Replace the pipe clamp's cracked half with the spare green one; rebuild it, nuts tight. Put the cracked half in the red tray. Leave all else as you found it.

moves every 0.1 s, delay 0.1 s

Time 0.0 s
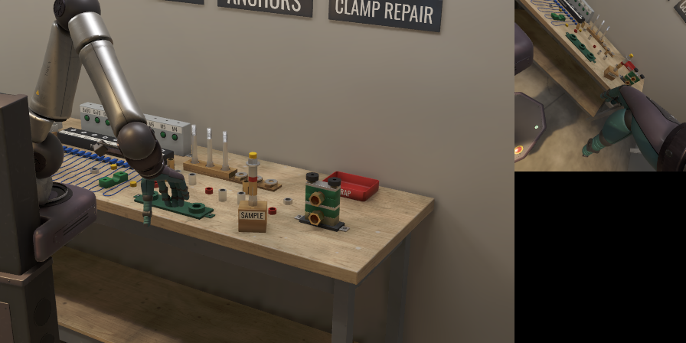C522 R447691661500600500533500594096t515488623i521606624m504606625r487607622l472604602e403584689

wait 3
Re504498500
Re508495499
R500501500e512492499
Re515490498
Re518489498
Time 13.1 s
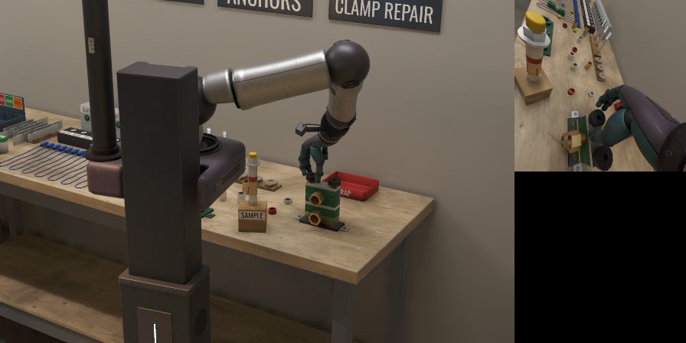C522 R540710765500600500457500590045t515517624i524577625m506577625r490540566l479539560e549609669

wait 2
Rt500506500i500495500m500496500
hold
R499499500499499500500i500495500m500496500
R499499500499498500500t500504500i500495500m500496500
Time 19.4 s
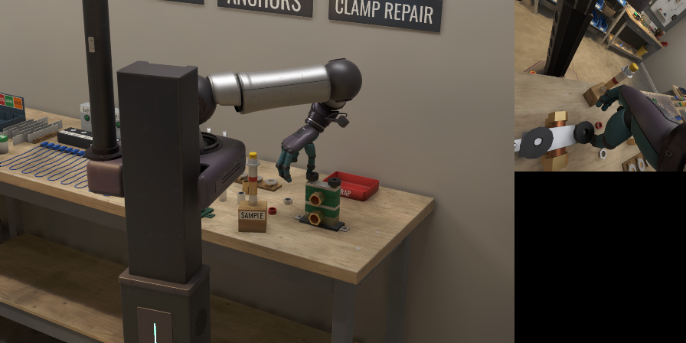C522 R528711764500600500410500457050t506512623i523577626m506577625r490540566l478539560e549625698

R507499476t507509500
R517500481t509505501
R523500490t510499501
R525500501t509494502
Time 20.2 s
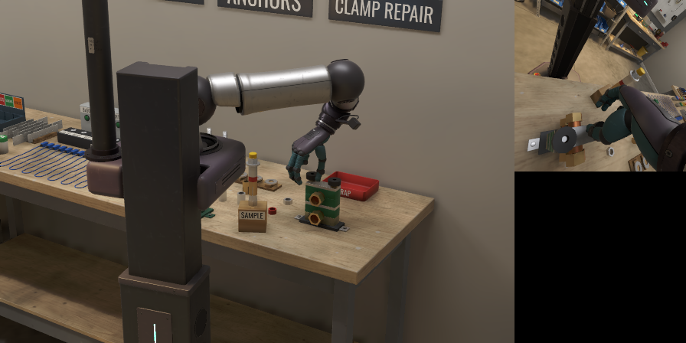C522 R537710761500600500409500458043t523519624i523577626m506577625r490540566l478539560e550625695

R482499517t491494500
R475499508t490500500
R474499497t491505499
R477498487t494509499
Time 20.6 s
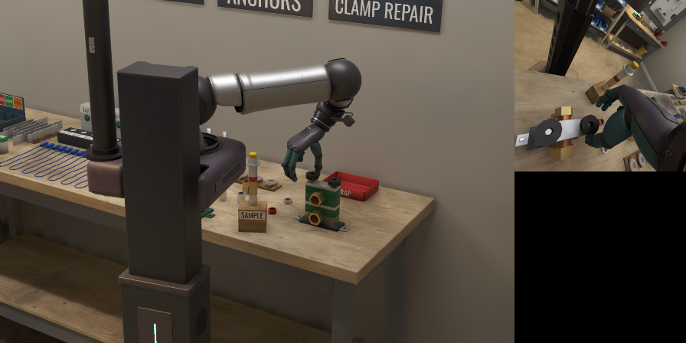C522 R531711766500600500410500457057t513505624i523577626m506577625r490540566l478539560e549625700

R485498480t499512500
R496498475t504512500
R507499476t508511500
R517500480t510506500
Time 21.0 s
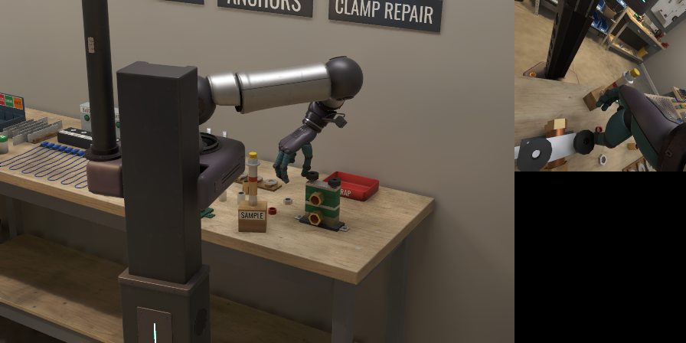C522 R528710760500600500410500457041t507521623i523577626m506577625r490540566l478539560e550623695

R523500490t511500501
R525501501t509494502
R521501512t506490502
R513501520t501487502
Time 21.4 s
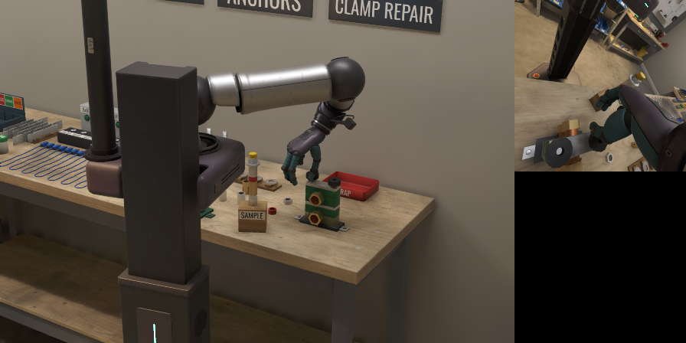C522 R534710758500600500410500457035t520527623i523577626m506577625r490540566l478539560e550623693

R502500523t497487501
R491499522t494490501
R482499517t492494500
R475499509t490500500
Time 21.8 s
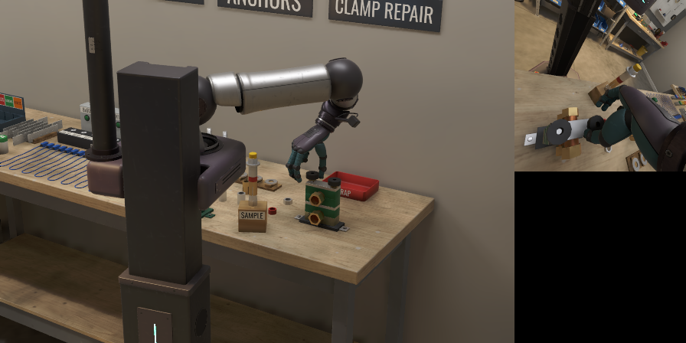C522 R536710764500600500409500458052t523510625i523577626m506577625r490540566l478539560e549625698

R474499498t490505500
R477498487t493510500e503498488
R485498479t498512500
R495498475t503513500
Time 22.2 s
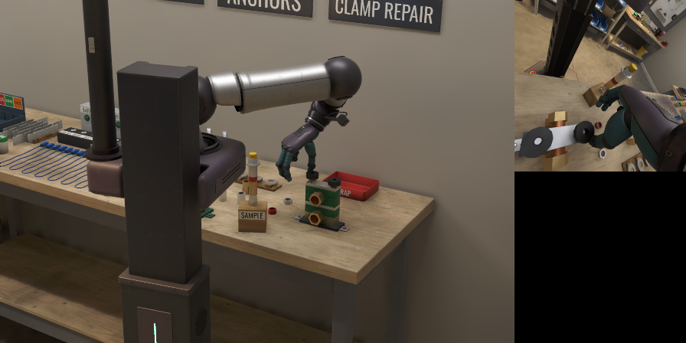C522 R528710764500600500410500457052t506510624i523577626m506577625r490540566l478539560e549624698

R506499476t507511500
R517500481t510507500
R523500490t511500500
R526501501t510495501
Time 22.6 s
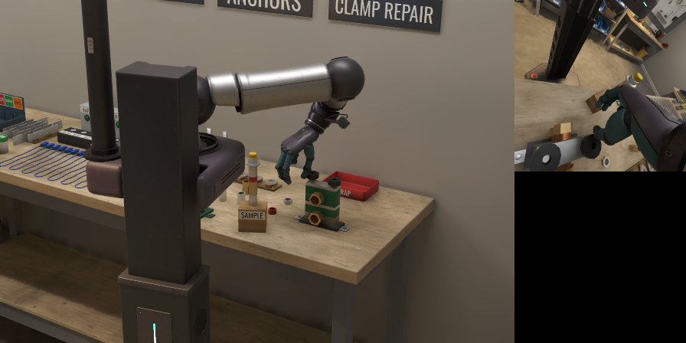C522 R530709758500600500410500457035t511527623i523577626m506577625r490540566l478539560e550623693

R521501511t506490502
R514501520t501487502
R502500523t497486502
R491499523t494489501
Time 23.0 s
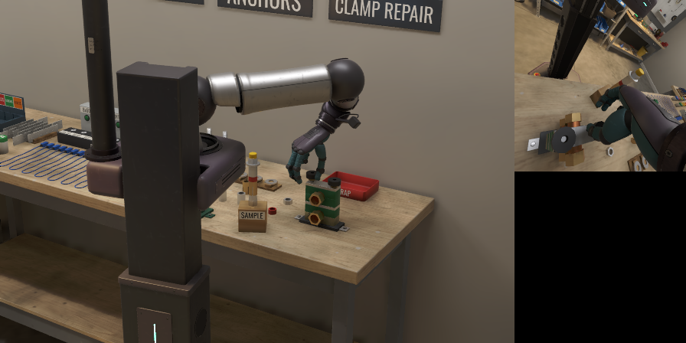C522 R537710761500600500409500458042t524520624i523577626m506577625r490540566l478539560e550624695

R481499517t492493500
R475499509t490499500
R474499498t491505499
R477498487t493510500
